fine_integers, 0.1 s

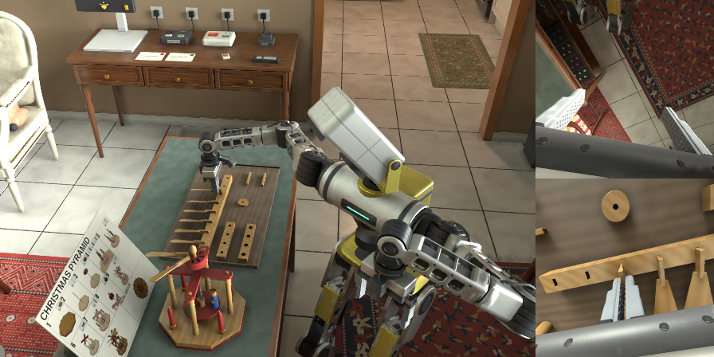R 86 -670 863, -4 6 -100, 79 61 0, 5. L 311 229 1150, 0 0 -100, 0 100 0, 110. Base. Camera 1022 627 2097, -54 -59 -60, -72 69 -2
8642,-66970,86281,-13522,-27685,-517,476,31074,22938,115024,4,-31414,-5,11000,0,0,0

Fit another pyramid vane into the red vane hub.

10098,-65492,89278,-14043,-27519,-464,0,31068,22972,115015,5,-31415,3,11000,-2,-1,-4
